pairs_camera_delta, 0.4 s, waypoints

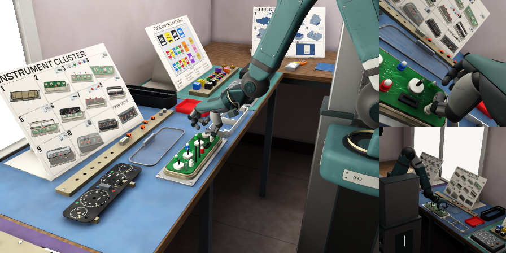R 39 18 1058, -16 84 52, -82 -41 40, 8, tips 18 30 106, 18 63 107, 6 44 74. Base. Camera 514, -1 -90 -43

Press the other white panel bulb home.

position x=+1 y=+9 z=+4 rotation rx=+0.1 ry=-0.1 rz=+0.0 grip=+1 thumb thumb_x=+0 thumb_y=-1 thumb_z=+0 index index_x=+0 index_y=-1 index_z=+0 middle middle_x=+0 middle_y=+0 middle_z=+0 | base forward=+0 left=+0 turn_left=+0.0
